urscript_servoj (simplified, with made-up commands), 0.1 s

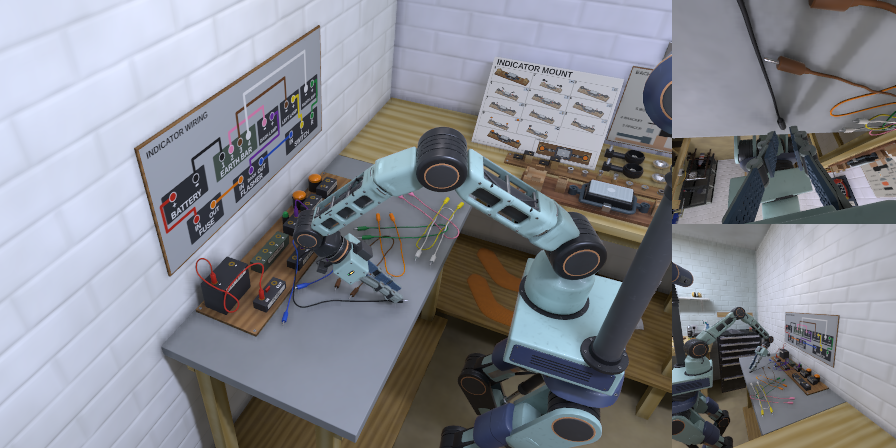R joints -25 49 -15 89 1 86 -15, 383 60 42, -64 -29 -71, 42 -91 -1, 23. Torso joints 340. Base. Camera 147 967 1009, 31 -71 -63, -92 -40 0
servoj([-0.4343, 0.8633, -0.2532, 1.5617, 0.0252, 1.5054, -0.2635])
rq_move(213)
set_torso([0.340])
set_base([0.000, 0.000, 0.0000])

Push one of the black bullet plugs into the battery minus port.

servoj([-0.4294, 0.8897, -0.2488, 1.5585, 0.0283, 1.4814, -0.2628])
